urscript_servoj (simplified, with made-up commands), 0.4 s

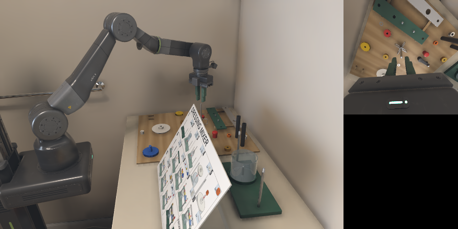R joints -20 55 49 0 76 -10, 704 168 157, 0 0 -100, 50 -86 0, 23. Torso joints 531. Base. Camera 332 -893 632, 19 88 -44, 97 -23 -5
servoj([-0.3531, 0.9617, 0.8584, -0.0012, 1.3231, -0.1746])
rq_move(202)
set_torso([0.531])
set_base([0.000, 0.000, 0.0000])

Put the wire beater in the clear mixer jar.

servoj([-0.3500, 0.9601, 0.8613, -0.0012, 1.3217, -0.1778])
